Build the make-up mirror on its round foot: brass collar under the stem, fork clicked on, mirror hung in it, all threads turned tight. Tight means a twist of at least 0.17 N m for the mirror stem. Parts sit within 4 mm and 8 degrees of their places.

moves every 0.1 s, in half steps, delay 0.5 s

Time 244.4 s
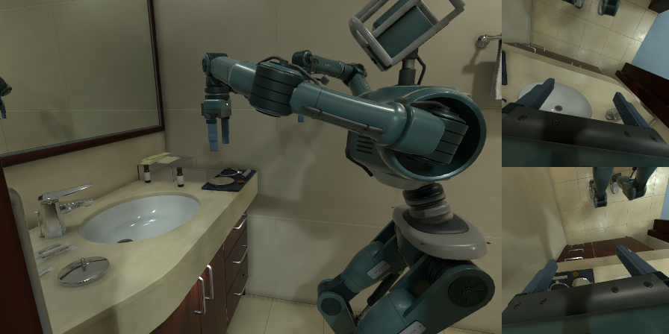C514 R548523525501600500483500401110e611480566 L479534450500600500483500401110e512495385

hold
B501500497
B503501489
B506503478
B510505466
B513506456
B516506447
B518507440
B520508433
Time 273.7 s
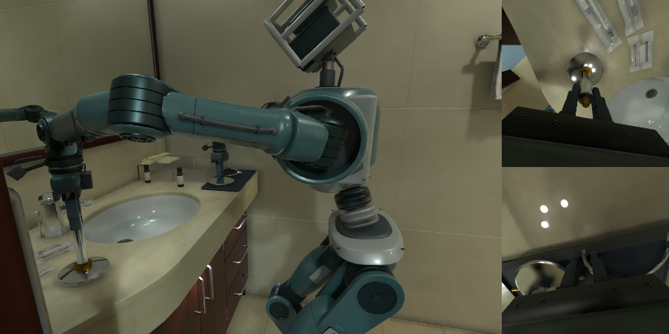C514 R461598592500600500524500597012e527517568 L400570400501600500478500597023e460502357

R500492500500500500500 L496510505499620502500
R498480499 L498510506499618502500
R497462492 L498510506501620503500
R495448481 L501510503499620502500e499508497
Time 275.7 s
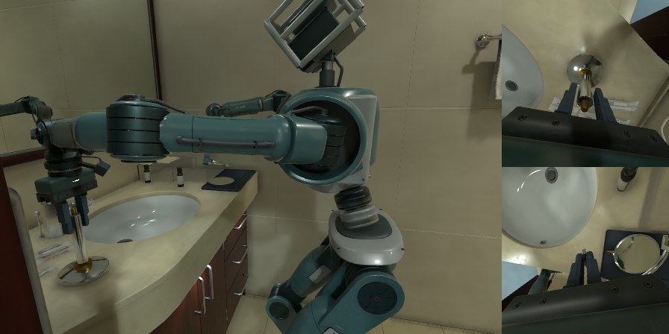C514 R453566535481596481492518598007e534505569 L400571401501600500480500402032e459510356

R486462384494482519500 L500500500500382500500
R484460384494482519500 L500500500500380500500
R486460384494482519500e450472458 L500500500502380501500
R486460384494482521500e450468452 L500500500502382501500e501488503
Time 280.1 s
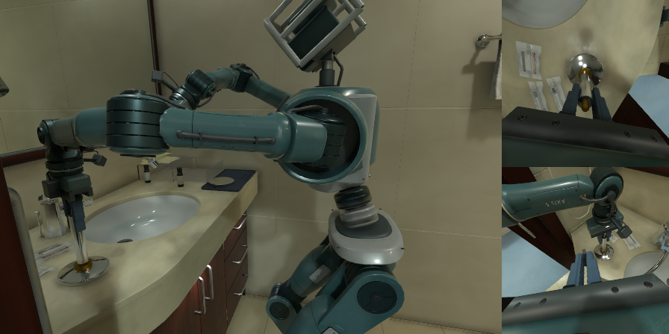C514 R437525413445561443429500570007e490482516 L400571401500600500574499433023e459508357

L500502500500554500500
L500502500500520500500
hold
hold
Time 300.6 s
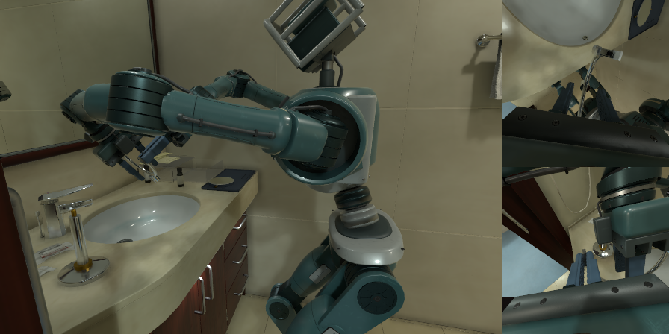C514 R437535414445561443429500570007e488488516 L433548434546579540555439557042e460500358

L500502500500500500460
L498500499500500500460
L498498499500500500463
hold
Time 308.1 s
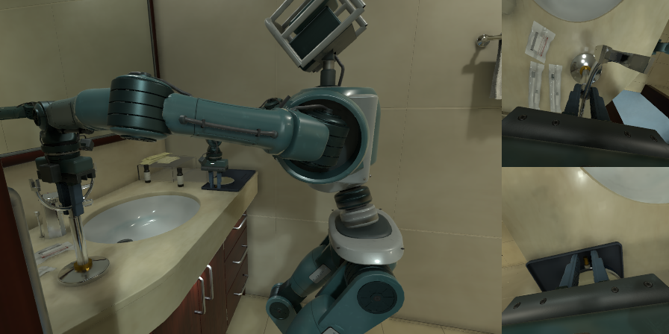C514 R460598549499600499403500524022e527513567 L400562401500600501596501471018e460502357

L500498500
R498498499 L500494500
R500490500
R500476500
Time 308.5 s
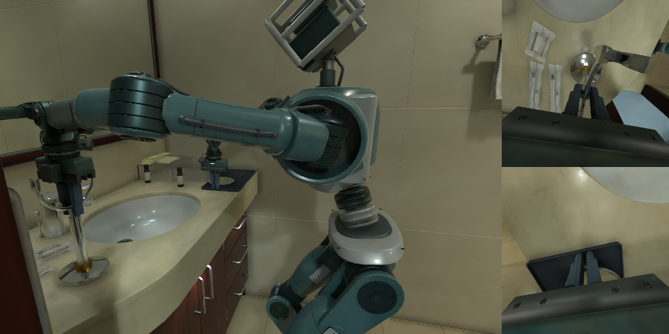C514 R460598549500600500403500524007e527513567 L400562401500600501596501471018e460502357

R500450500
R501424498
R503406499
R502398501
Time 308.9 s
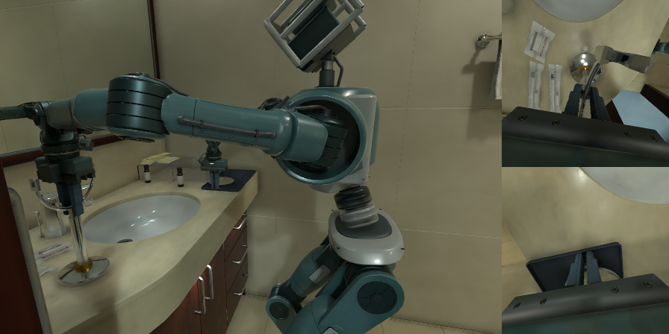C514 R460598549500600499403500524007e527513567 L400562401500600501596500471018e460502357

R502396501e513464499
R503400499e508466497
R503418499e506472496
R500442500
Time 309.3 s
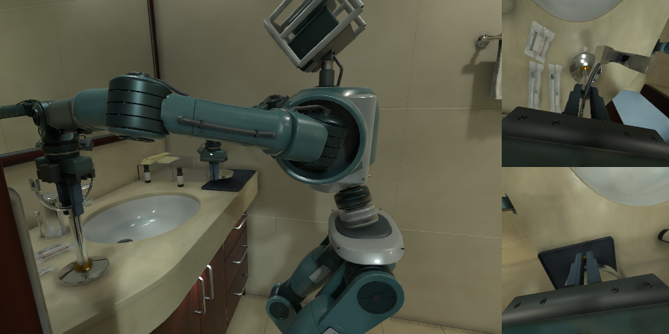C514 R460583549500600499403500524007e531509568 L400562401500600501596500471018e460502357

R500470500
hold
hold
hold
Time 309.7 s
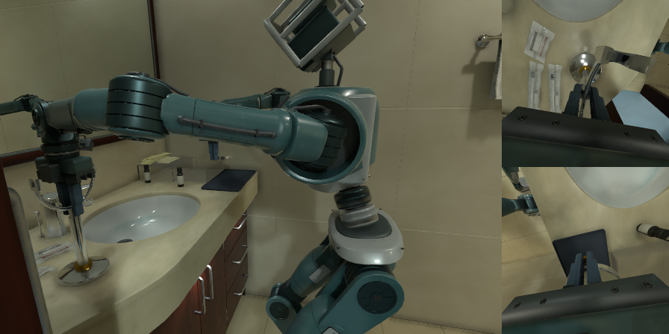C514 R460564549500600500403500524007e533503568 L400562401500600501596500471018e460502357

hold
R502500501
hold
R502500501
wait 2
L501494498500500500512
hold
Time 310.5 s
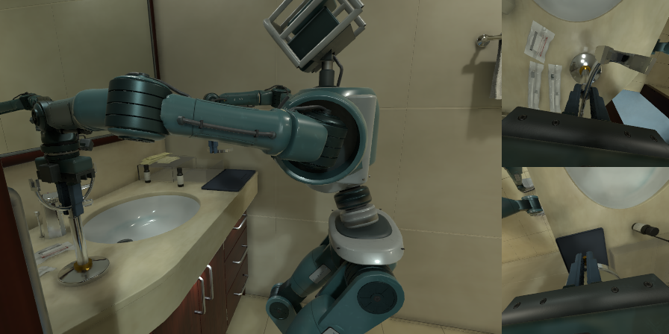C514 R460558549500600500403500524007e533501568 L400562401500600501596500471018e460502357

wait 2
R498498499 L500502500
R493494486501506498500 L502484501
R484490470500514496500 L502462501
R471484449497524492500 L500436500
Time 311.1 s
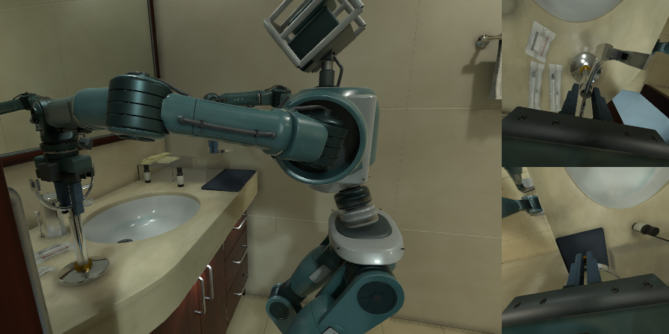C514 R460558549500600500403500524007e533501568 L399561401500600501596500471029e460501357

R458478433496532490500 L501416503502498501500
R454478426494534487500 L507416514505486498500
R456478422493534486500 L516428530510468496510
R454480421491536486500e432484449 L524444553521442491500e506474507
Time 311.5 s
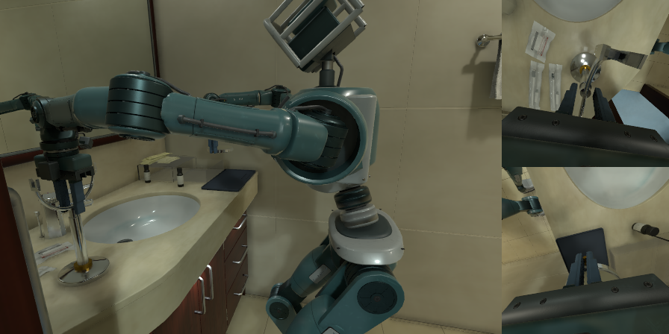C514 R460558548500600499403501526007e532501567 L400560401500600501596500471030e460501357

R455480424489536485500e435486446 L532456571527422485500e509482499
R456482422488536487500 L536464577530412480500e506486496
R454484421486534486500 L535464579528412473500
R454482421484534485500 L535464579528412468500
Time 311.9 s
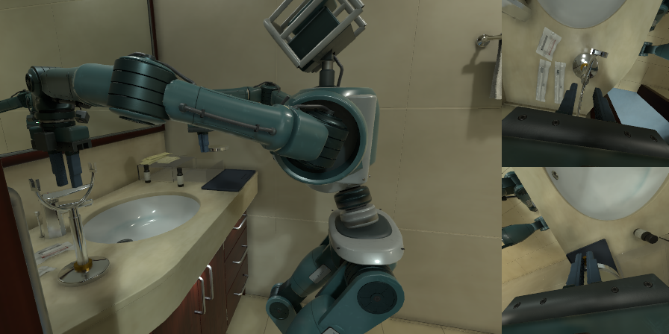C514 R452554535508600495412509546007e519497560 L400543402501600503597500475030e462495359

R452482420482536486500 L535464579528414464500
R452482420481536488500 L536462577528418457500
R452482420478536489500 L535462574525422454500
R452484420478536489500 L527472561519440463500e504488501
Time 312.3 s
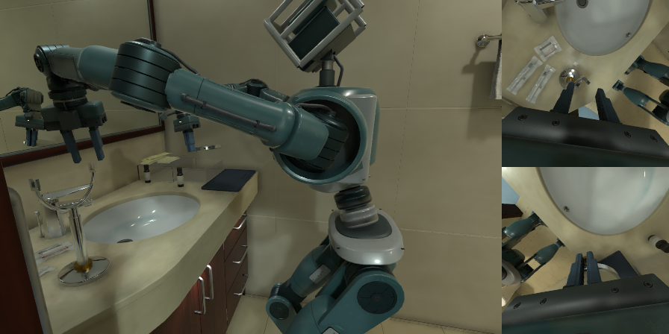C514 R442550517516597484430523567007e505495549 L407533416504598522596490527040e463490359

R452482420476536490500 L518480542513458473500e504488500
R450482422475534492500 L510490519507478483500
R447482423474534494500
R448482421474536496500
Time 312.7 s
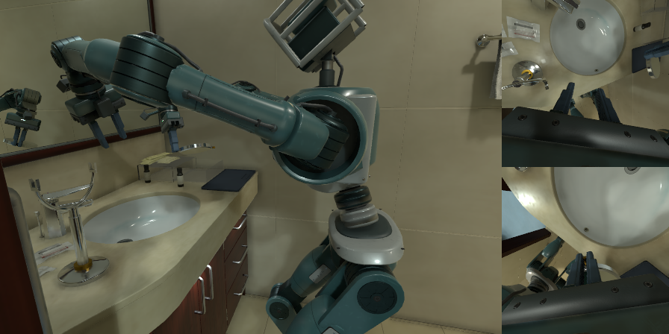C514 R431547500519592466453539579007e494497537 L414525433508589545554458573040e464489358

R448482421474536496500
R447480423473536498500 L500500500
R447482427472534500500
R458484444478526502500
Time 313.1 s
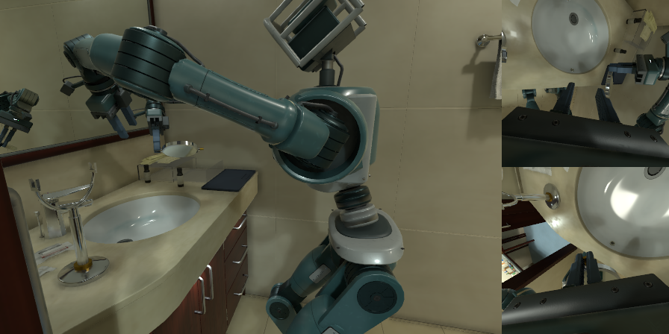C514 R420543483513583446479556580007e487502526 L419520443510582556517443580040e465487358

R472490463485518500500
R487494480491510501500
hold
R501498503500500500500
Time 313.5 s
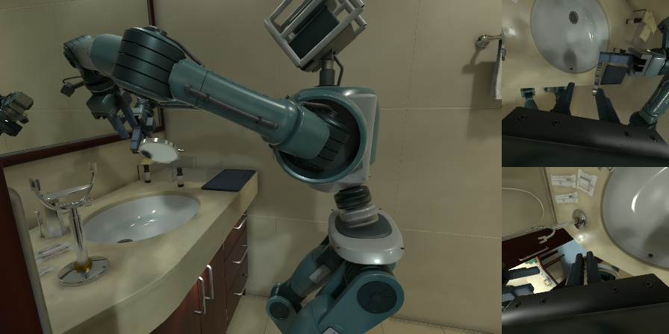C514 R408539465498570429501571570007e483506518 L419520443510582557517442580040e465487358

hold
L500500500
L500508504502500501500
L503516510
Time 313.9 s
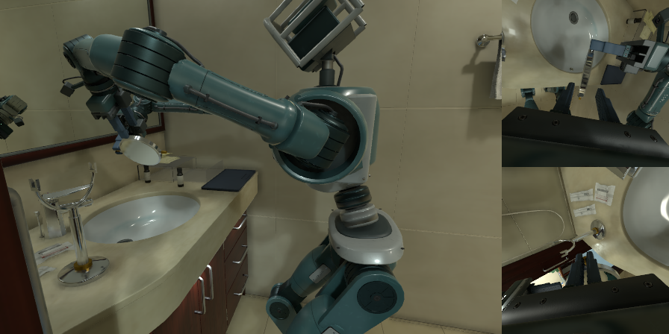C514 R401537456486561422510580560007e482508516 L419520443510582557517442580040e465487358

R500498500499500497500 L503528514502502501500
L503534519504502501500
L505534519
L504528517
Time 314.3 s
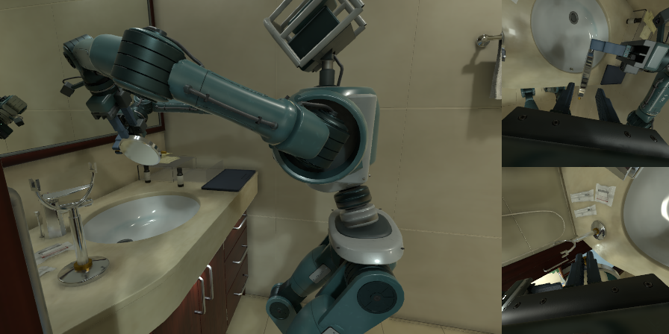C514 R401537456486561422510579560007e482508516 L419520443510582557517442580040e465487358

L503520514
L501512509
L500506504
L502502501500500500460
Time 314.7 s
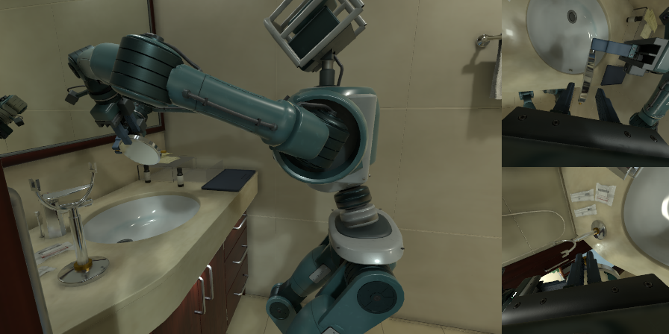C514 R401537456487561422510580560007e482508516 L420526446510581558518441579040e464490358

hold
hold
hold
hold
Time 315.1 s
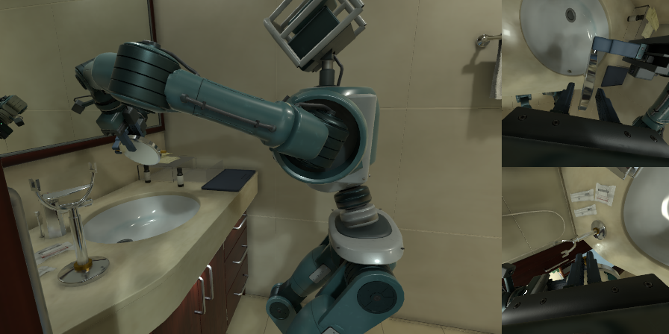C514 R401537456487561422510580560007e482508516 L420530449510580558518441578040e463491359

hold
R500500500499500502512 L498500499
hold
hold
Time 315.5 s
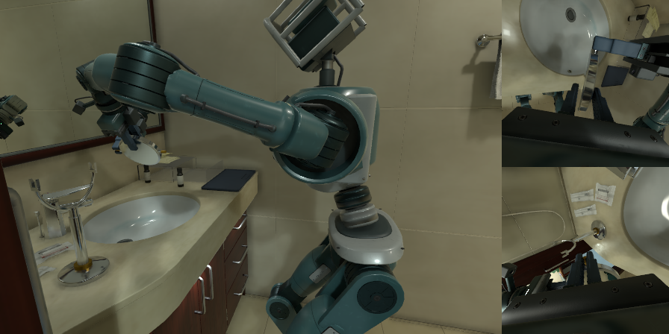C514 R401537456487561422510580560007e482508516 L420531449510580558518441578022e463491359

hold
R502500501
R504492512 L500500494
R507480526 L497498486500494496500
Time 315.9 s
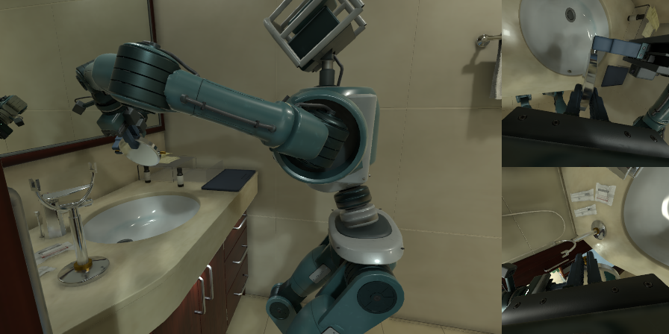C514 R401537456486560421510580559012e482508516 L420531449510580558518441578016e463491359

R519466544 L490478472493476480500
R532458560e530470564 L483452461486456464500
R546454572e545466581 L481426456482438454500
R557456572e551468583 L479414451479426451500
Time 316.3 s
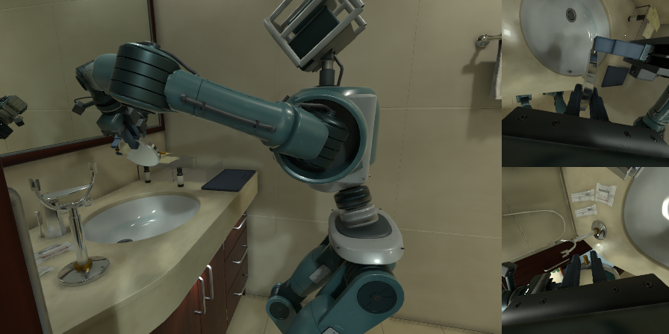C514 R401537456486560421510580559019e482508517 L420531449510581558518441579016e463491359

R550466557e543478565 L476418443479426451500
R535478538 L471434432479428455500
R517488517 L463464416480438464500
L460490402483446472500
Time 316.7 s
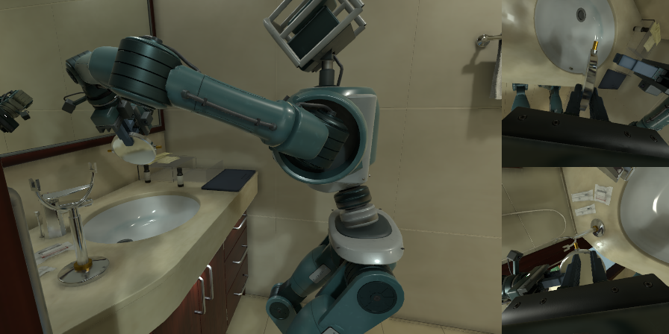C514 R406529467486560421510580559019e489502530 L417524442512583555488446584016e465486360

R500500500 L457506392486450477500
L455512392485454479500
L460520413477460487500
L466532439469468496500
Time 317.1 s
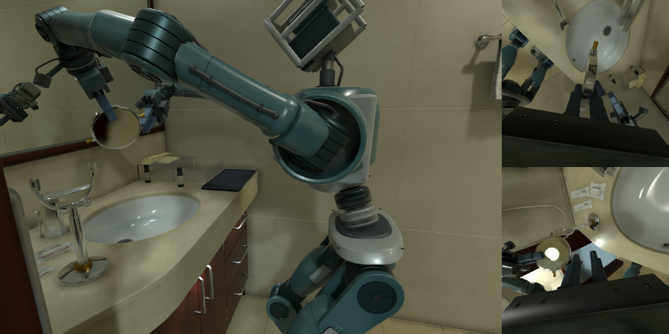C514 R415523478486560421510580559019e495499540 L412509431513586549435470570016e467479365

L476550473457482506500
L481564499448494511500
L487556512454500512500
L491538512468502511500
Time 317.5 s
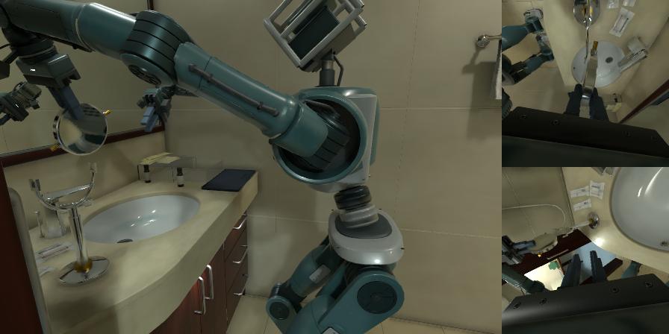C514 R416522478486560421510580559019e496499541 L403509408513590543410493542016e465481366

L498518506484500507500e499502504
hold
hold
hold
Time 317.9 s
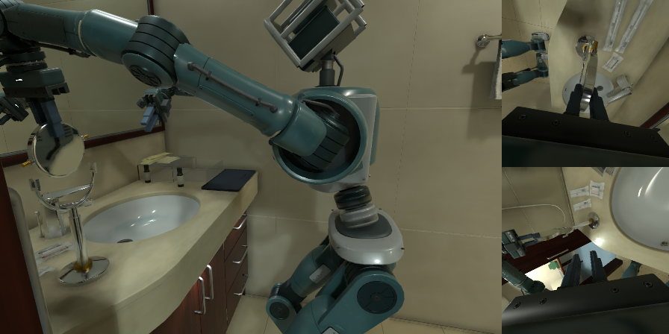C514 R416523478486560421510580559019e496499540 L397519400505599515404501528016e464481371

hold
hold
hold
R498498499
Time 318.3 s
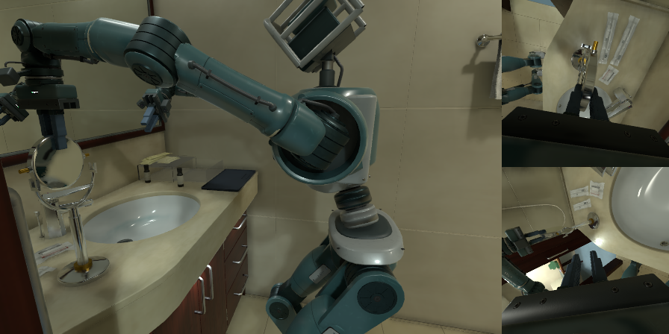C514 R416523478486560421510580559019e496499540 L396525402500600500404500528016e464481373

hold
R500500500
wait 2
L504502500
L510506497501500503500
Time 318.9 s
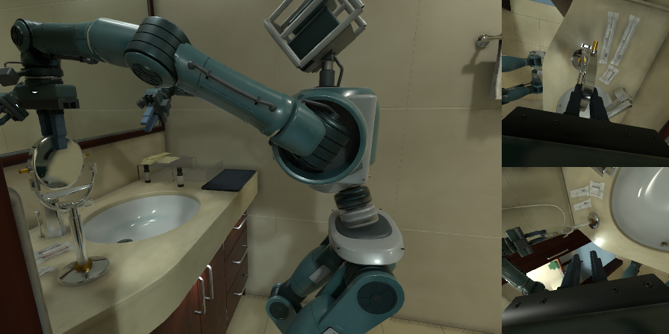C514 R416522478486560421510580559019e496499540 L396525402500600500404500528016e464481373

L517508496500500504500
L520512497502500505500e512498453
L518516499e507506460
L510520497501500503500
L504522500
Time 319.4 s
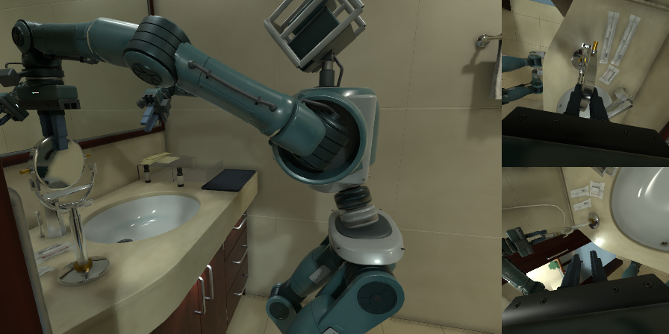C514 R416523478486560421510580559019e496499540 L397525402500600500404500528016e464481372

L502520501
L503518499
L503512499
L503508499
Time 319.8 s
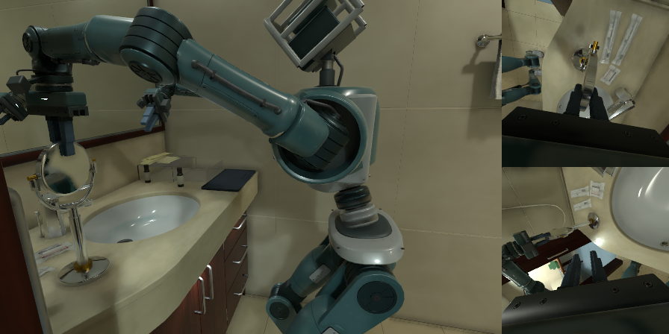C514 R416522478486560421510580559019e496498540 L400529401496600501404496528016e467480363

L500506500
hold
hold
L501508498501500498526
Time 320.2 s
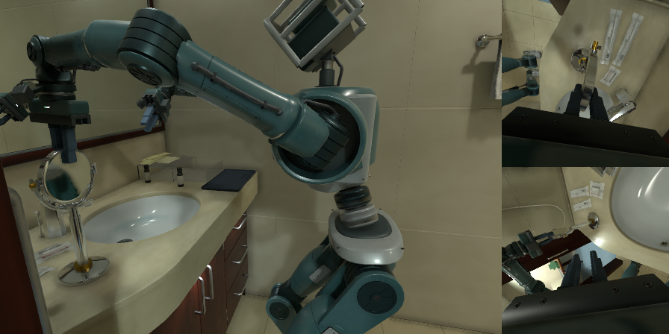C514 R416523479486560421510580559019e496499540 L400532401495600501404495528016e467481361

hold
hold
hold
hold
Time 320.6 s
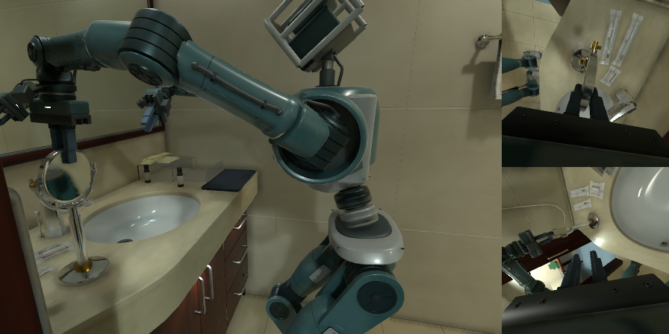C514 R416522478486560421510580559019e496499540 L400532402495600501404495528016e467481361

hold
L500498500
L500486500
L502470501
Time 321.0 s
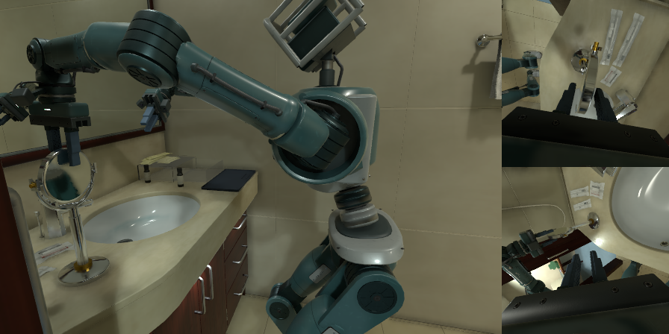C514 R416523478486560421510580559019e496499540 L400533401496600501404495528040e467481361

L504450501
L510436497
L532434491
L557440486
L575446480
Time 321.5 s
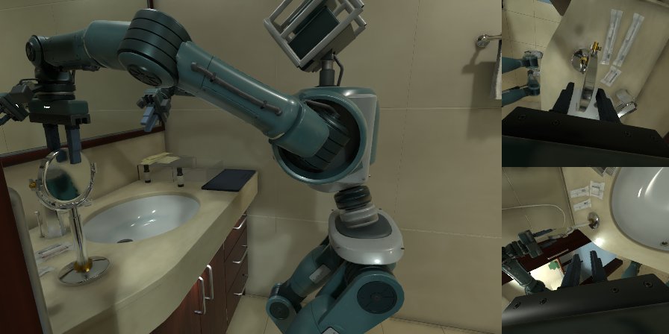C514 R416522478486560421510580559019e496499540 L400531401496600501404496528042e467481361

L581454481
L567468484
L546478488
L522490494
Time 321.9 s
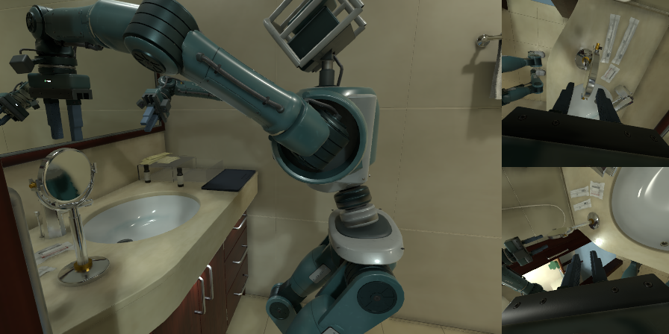C514 R416523479486560421510580559019e496499540 L405518400496600501404495528042e469477362

hold
hold
hold
hold
